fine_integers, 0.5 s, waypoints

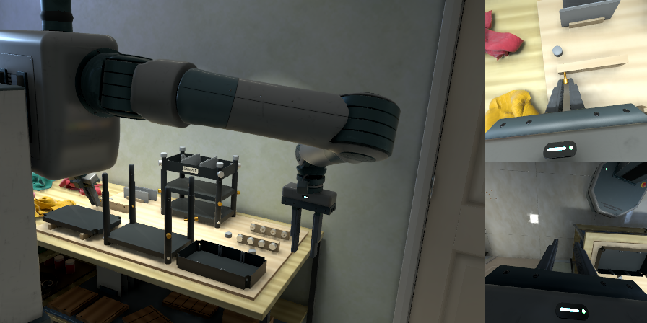R 468 -415 1017, 0 0 -100, -16 99 0, 40. L 528 684 823, 41 10 -90, 25 -97 0, 14. Base. Camera -410 -917 1511, 75 61 -26, 65 -76 5
46821,-41501,101664,-2598,31295,-26,4016,52806,68433,82270,-29909,-3780,-6697,1397,0,0,0

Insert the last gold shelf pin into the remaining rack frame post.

46708,-41531,101707,-2594,31288,-31,4016,42742,54639,90658,-30889,1159,-6025,0,-7,-6,2
